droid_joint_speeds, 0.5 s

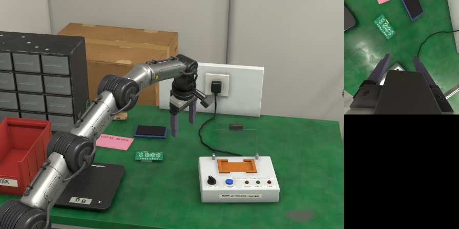R joints 24 59 -2 46 10 63 -84, 633 -241 138, 28 5 -96, 80 -56 21, 66. Camera -858 -457 1016, 86 14 -49, 17 -99 0

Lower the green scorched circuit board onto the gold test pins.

[-0.50, 0.25, 0.03, -0.16, -0.77, 0.16, -0.36, 0.16]
